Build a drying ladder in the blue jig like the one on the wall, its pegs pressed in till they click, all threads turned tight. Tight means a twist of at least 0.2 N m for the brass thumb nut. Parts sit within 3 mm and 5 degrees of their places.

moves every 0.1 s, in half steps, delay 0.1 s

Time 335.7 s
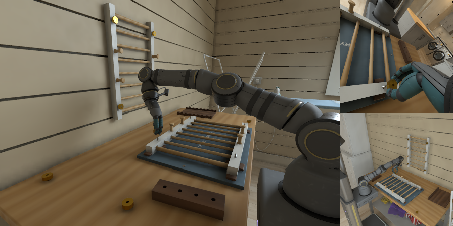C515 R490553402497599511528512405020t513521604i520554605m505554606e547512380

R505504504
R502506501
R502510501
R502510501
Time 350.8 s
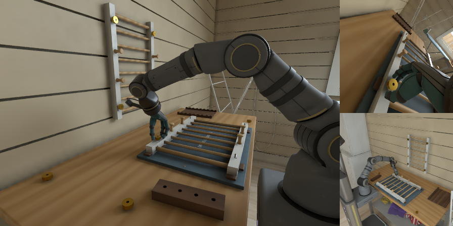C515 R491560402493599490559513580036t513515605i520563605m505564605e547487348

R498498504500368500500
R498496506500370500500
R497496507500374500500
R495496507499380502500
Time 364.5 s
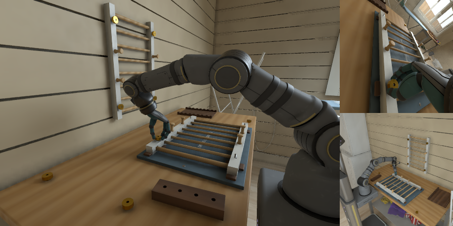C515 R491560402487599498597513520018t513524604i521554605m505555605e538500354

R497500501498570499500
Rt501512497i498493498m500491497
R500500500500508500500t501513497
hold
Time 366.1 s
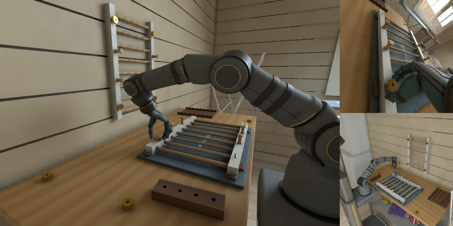C515 R491560402488599495591513539036t513515605i521563605m505563606e539498353

R498498499500368500500
R497498501500368500500
R497498503500368500500
R498496506502368501500
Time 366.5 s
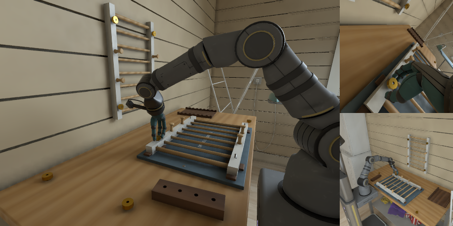C515 R491560401496599487531513594036t512515605i521563605m505563606e550484347

R499494508502370501500
R497494507500374500500
R497496507500382500500
R496496505500388500500
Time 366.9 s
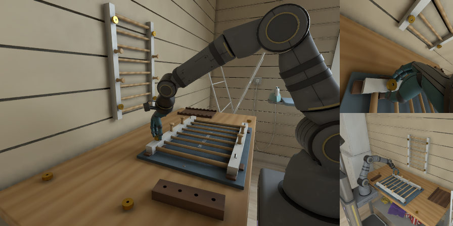C515 R491559402507599489452513587036t512515605i521563605m505563606e563476349

R496496500499394502500
R494496498499394502500
R496498498497392501500
R500500500498388499500
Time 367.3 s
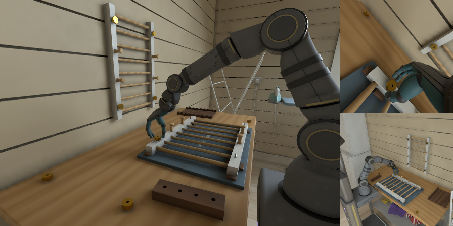C515 R490558402513599497408513536036t512515605i521563605m505563606e569476357

R502502501497380501500
R504504500497372501500e503556590
R506506501497368501500
R506506501498368499500
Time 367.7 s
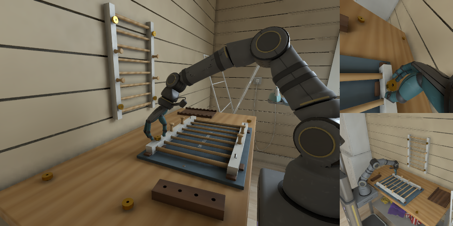C515 R491559402512599506409514461036t512515605i521563605m505563606e571482372

R505504498498368499500
R502502496498368499500
R502502496500368500500
R500502496500368500500
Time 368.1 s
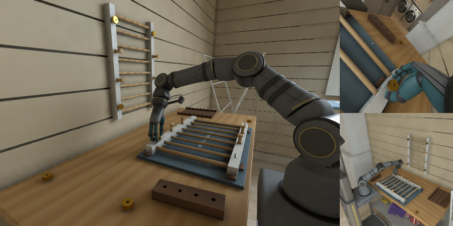C515 R491560402504599513468513406036t512515605i521563605m505563606e564497383

R499502497501378498500
R498502499501394498500
R500502500501432498500
R501500498501468498500
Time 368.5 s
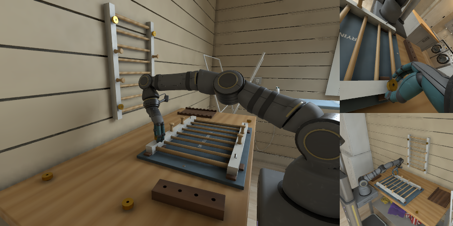C515 R491560402494599512540514409036t512515605i521563605m505563606e549510381

hold
hold
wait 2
R501500503t500504500i499497500m500496500
Rt500506500i499495500m500494500
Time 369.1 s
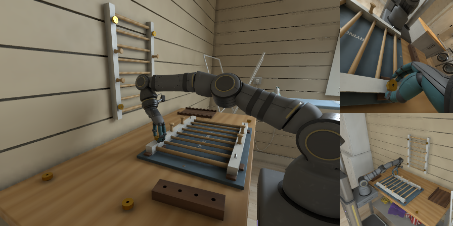C515 R491560402494599512547513413036t512515605i521563605m505563606e546512379

Rt500506500
R499500502500502500500t500505500i500496500m500494500
R499500502500504500500t500505500i500496500m500494500
R500500500498512499500t500499500i500496500m500494500
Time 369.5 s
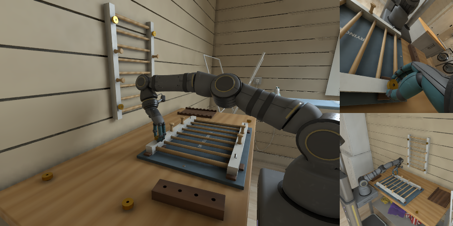C515 R491560402494599512546513412024t513521605i520558605m505556606e546513379

R501500498498542499500i500495500m500499499
R501500498500576500500t500502500i501500500m500497499
R502500501500608500500t501514497i500497499m500494497
R502500501499624502500t502522493i499492497m499489495
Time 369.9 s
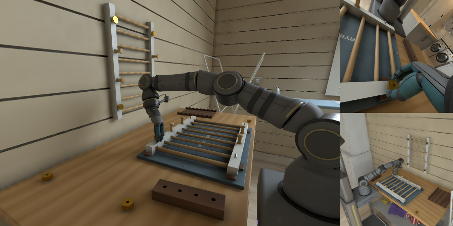C515 R491561402497599513525513404023t512519605i520555605m506555606e550510381

R503500503497632501500t504527490i498489496m499486494
R502500505497634501500
R502500505497634501500i498489497
R500498504499634502500i498488496
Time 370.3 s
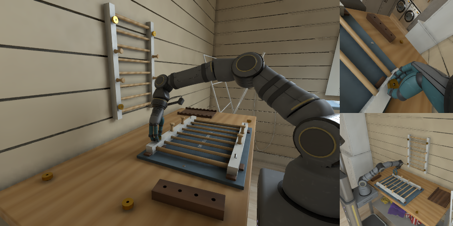C515 R491561402506599511448512415018t511524604i520555605m505554605e565495383

R500496504499632502500
R498494504499630502500
R497492503501620503500
R497492501502608501500
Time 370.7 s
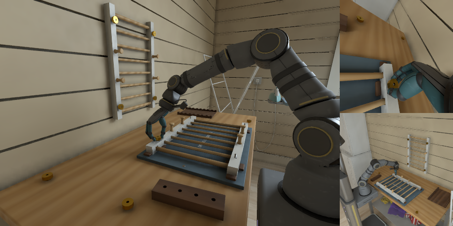C515 R491561403511599502402511482018t511524604i520555605m505554605e572482371

R497494501502596501500
R497494501502590501500
R498494504502588501500
R498494504502588501500
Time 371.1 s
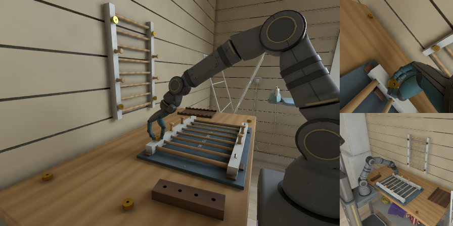C515 R491560403509599494415511551018t511524604i520555605m505554605e569475355

R500494504502590501500
R500494504504594502500
R502496501504604500500
R503498497504616500500
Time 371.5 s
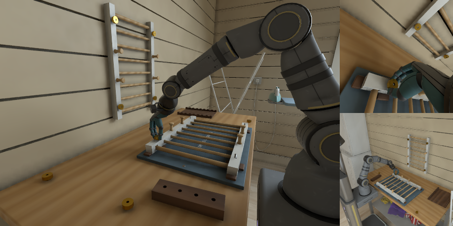C515 R491560403505599491450511586018t512524604i520555605m505553605e564476349

R502502494503626499500
R501502492503632499500
R501502492503634497500
R501502494502634496500
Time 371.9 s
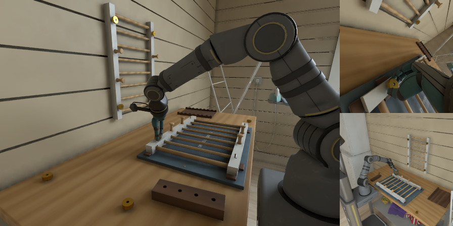C515 R491560402497600491524510597018t512524604i520555605m505554605e552482344

R500502496502632496500
R501500498501630498500
R500498500501622498500
R501498503499606497500
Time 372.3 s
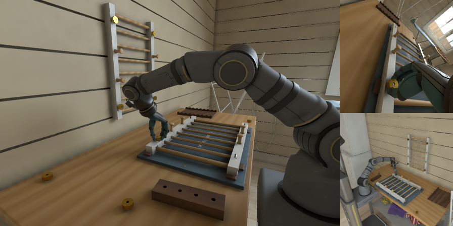C515 R491561402493600497589508546017t512524604i520555605m505554605e539498349

R501498503499568497500
R501498503498532499500
hold
Rt504521492i498488496
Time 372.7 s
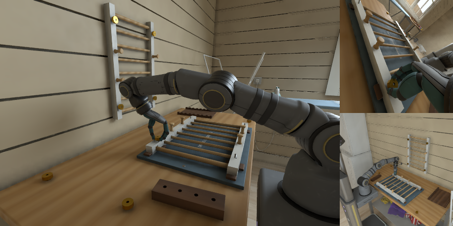C515 R491561402493600500600507497017t512524604i520555605m505554605e534511359

Rt504523491i498487496m499486494
hold
R502498501500508500500
R502498501500516500500m500487494
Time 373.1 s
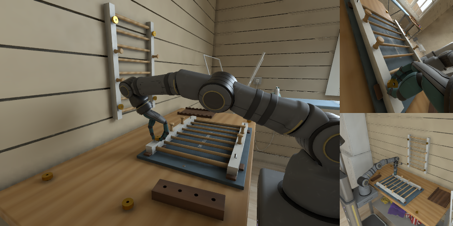C515 R491561402493600500600507497017t512524604i520555605m505553605e535511359

R502500501500520500500e505514524
R504498502500520500500t504521493i498489496m500489495
Rt504523492i498488496m500488495
R502498501500508500500t504524491i498487496m500487494
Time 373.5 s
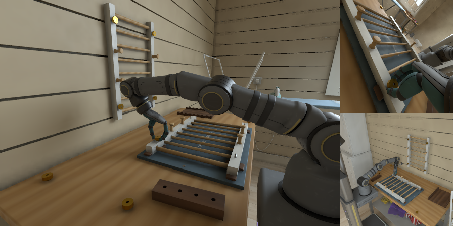C515 R491561402493600501599507485018t512523604i520555605m505553605e535514363

Ri498488496
hold
hold
R502498501500498500500t502513496i499494498m499493497
Rt500501500i501500500m500499500
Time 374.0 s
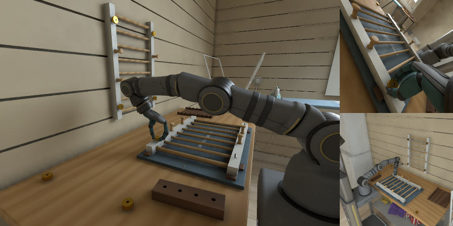C515 R491561402493600501598507483018t512523604i520555605m506553605e535514363

R502498501500498500500t500499500i500501500m500501500
R502498501500492500500t500499500i500502500m500502500
R504496500501462503500t500499500i500502500m500502500e510444476
R509494499501428503500t500498500i500503500m500503500
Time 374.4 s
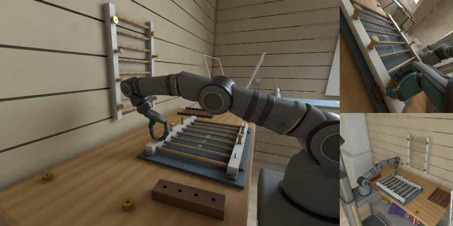C515 R491561402493600501599507485022t512521605i520556605m505555606e535513363

R507494499501398503500t500493499i500508500m500510499
R503494499499382502500t501493499i500506500m500508499
R498496499498374504500
R497496501498370504500t500499500m500501500
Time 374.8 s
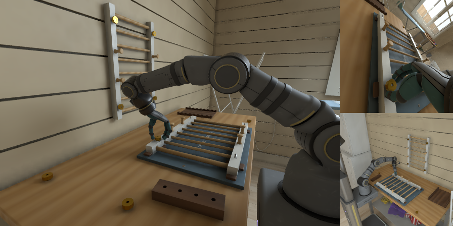C515 R492560402492600497591509540034t512515604i520563605m505562605e541496354

R498498504499370502500
R498498506497370501500
R497498507497372501500
R497498507496374500500t500501500
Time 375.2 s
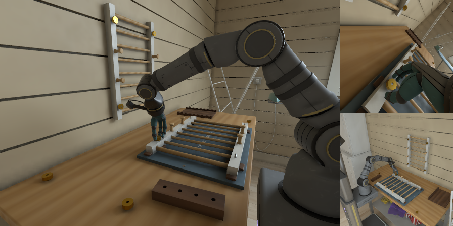C515 R491560402496599490532511594037t512514604i520563605m505564605e553482348

R498502506497382501500
R497506503498398499500
R497504503500434500500
R499502502500470500500
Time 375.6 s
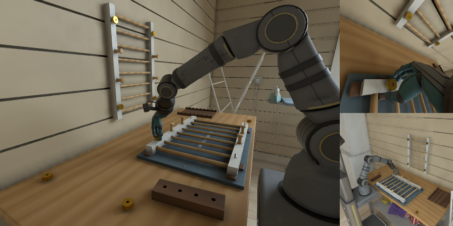C515 R491560403505599489458512590036t513515604i520563605m505563605e564476351

hold
hold
R499500502
Rt500502500i500497500m500498500
R499502502505500504500t500504500i500495500m500495500
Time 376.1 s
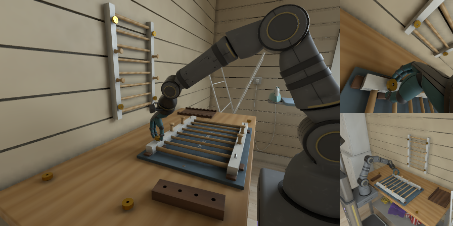C515 R491560403507599490447512584036t513515604i520563605m505563605e565476352

R498502499508500506500t500504500
R499502497508502506500t500504500i500495500m500495500
Rt500503500i500495500m500496500
R500500500502504501500t500503500i500495500m500496500
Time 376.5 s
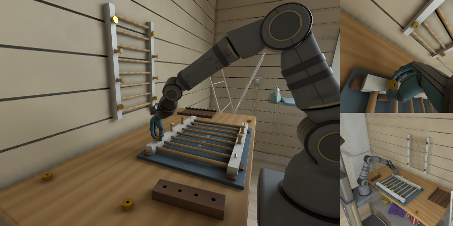C515 R491561403504600494447507585026t513519604i520558605m505558605e565475351

R501498503500510500500t500503500i500495500m500495500
R501498503500536500500t500498500i500495500
R500496504498564499500i499500500
R499498502500584500500t501510498i499496498m500497498
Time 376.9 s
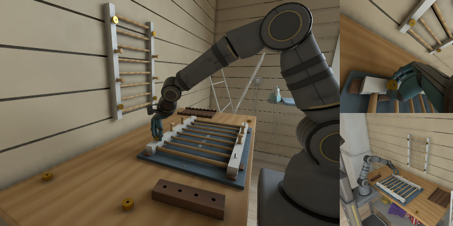C515 R491561403502600493459507591022t512518604i521553606m505554605e564476350

R500502500501584498500t502521495i498493497m500494497
R501502498501558498500t501516497i499493498
R502502501500528500500t502515496i499493498m499492497
Rt503515496i499492498
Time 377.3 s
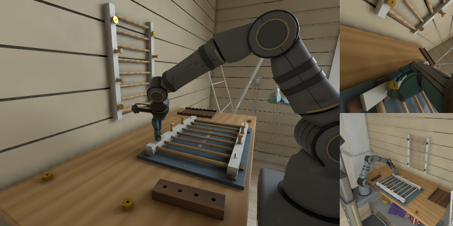C515 R491560403500600493503507600019t511522604i520552605m506554605e557479347

Rt504518495i499491497m499490496
Rt504521493i498490496m499489495
R502500501500502500500t504523492i498489496m499488495
R502500501500508500500
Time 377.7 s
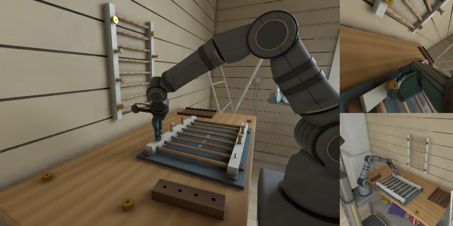C515 R491561403499600493504507600018t512522604i520551605m505554605e556480347

R503500499500516500500e493506506
R503500499500520500500
R502500501500522500500
R500500500500522500500
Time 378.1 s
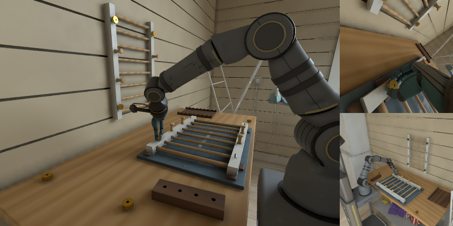C515 R491560403498600493514507599018t512522604i520552605m504554605e556480348

R500500500498522499500
R500500500498522499500
R502500501500522500500
R503500499500522500500
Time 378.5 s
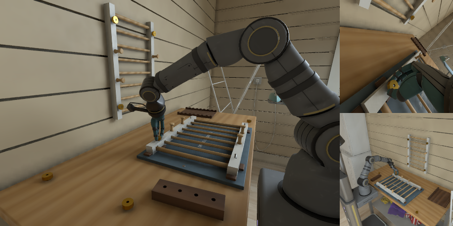C515 R491560403498600493527508596018t511522604i520552605m504554605e553482348

R501500498500522500500
R500500500500522500500
R500500500500522500500
R502500501500522500500
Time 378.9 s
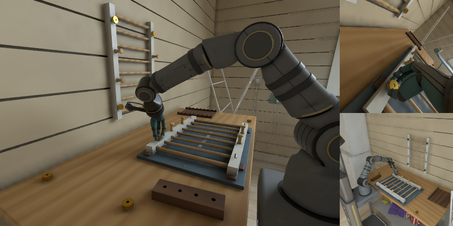C515 R491560403497600494541507591017t510523604i521552605m504554605e551484348

R502500501498522499500
R500500500498522499500
R500500500500522500500t507522492
R500500500500522500500
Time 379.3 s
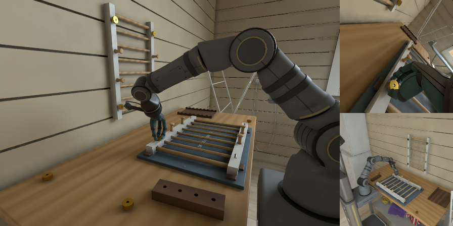C515 R491561403496600493553508585017t509523604i521552605m504554605e548486349

R500500500500522500500
R502500501500522500500
R502500501500522500500
R500500500500522500500
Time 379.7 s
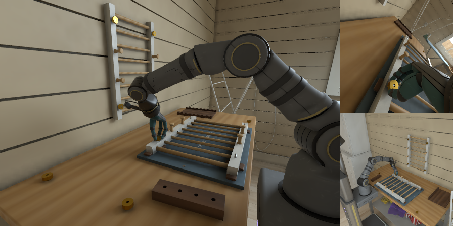C515 R491561403495600495564507577017t509523604i521552605m504554605e546489349

R500500500498522499500t509522492i497488495
R500500500500522500500
R500500500500522500500
R502500501500518500500
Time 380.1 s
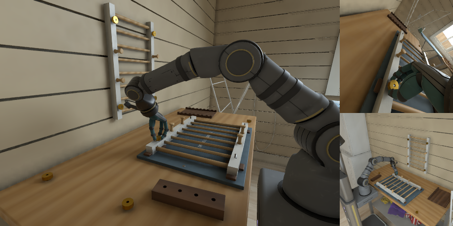C515 R491561403495600495574507567017t509523604i521551605m504554605e543492350

R502500501498512499500
R502500501500510500500
R501500498500508500500t511523492m501487494
R501500498500508500500
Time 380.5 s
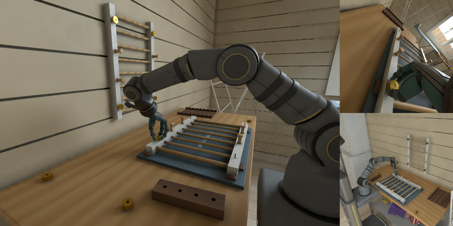C515 R491561403495600496579507561017t509523604i521551604m504554605e542494351

R500500500500508500500
R500500500500510500500
R500500500499510502500
R500500500499508502500
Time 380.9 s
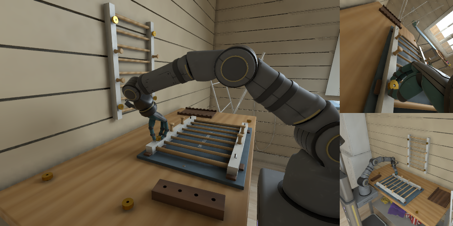C515 R491561403495600496581507558017t510523604i521551604m506554605e541495352

R500500500500508500500
R500500500500508500500t512523491
R500500500498510499500
hold
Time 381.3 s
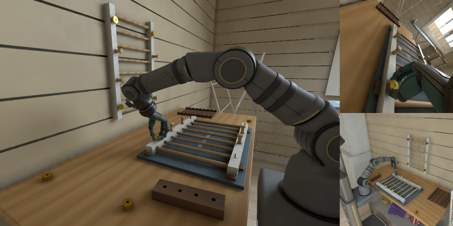C515 R491561403494600496584507554017t510523604i521551604m506554605e541495352

R500500500500508500500
R500500500500510500500
R500500500500510500500
R500500500500510500500
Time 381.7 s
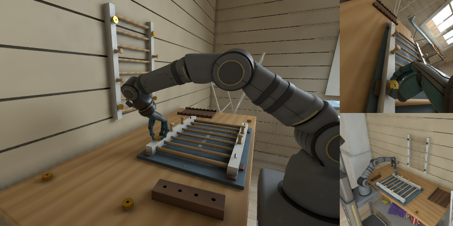C515 R491561403494600496587507549018t511522604i521551604m506554605e540497353

R502500501500508500500
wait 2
Rt509518494i497491497m499490496
Rt503506499i499497499m500496499
Rt500499500i500501500m500501500
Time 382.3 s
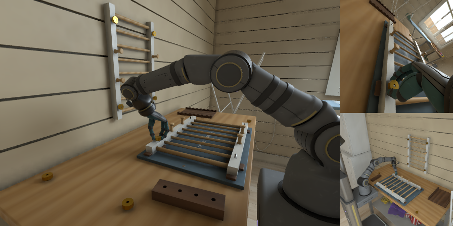C515 R491561403494600497588507547018t511522604i521551604m505554605e540498353

Ri500501500
Rt501499500i500502500m500502500
R500500500t501498500i500502500m500502500
Rt501496500i500506500m500505500
Rt502496500i499507500
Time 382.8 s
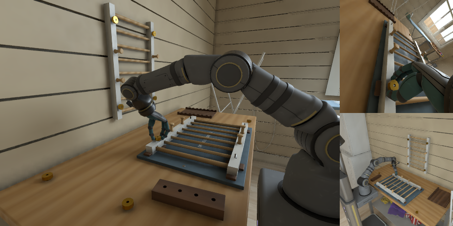C515 R491561403494600497588507546024t511519604i521555605m506557605e540498353

Rt502499500
hold
hold
hold
R504480495t500497500i500503500m500504500
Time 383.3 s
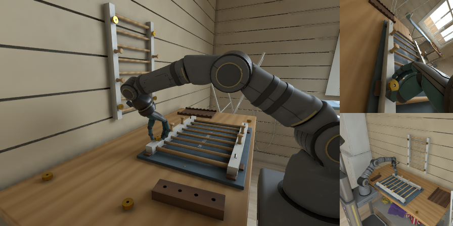C515 R491561403494600497588507546031t513517604i520561605m506561605e540498353

R508462486499498502500
R520456454499482502500m500503500
R527468420499462502500
R515482389499434502500
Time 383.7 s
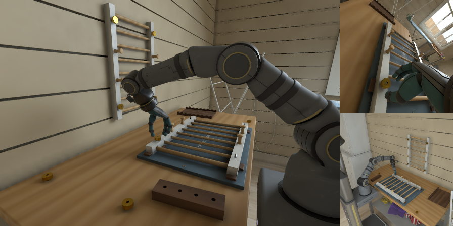C515 R493555398493600496585508552037t512515604i520564605m506565605e542493351

R496492372497414501500
R477498366497400501500
R466500366497396503500
R461500368495396502500
